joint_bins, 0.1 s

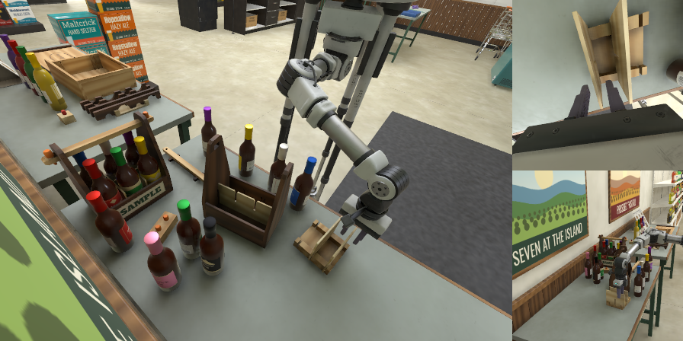R joints 25 98 -108 81 -79 74 84, 814 142 98, 0 0 -100, -50 -87 0, 30. Torso joints 672. Base. Camera 1233 -78 667, -71 -13 -69, -26 96 9

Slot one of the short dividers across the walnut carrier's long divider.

128 128 128 128 128 128 128 70 128 128 128 128
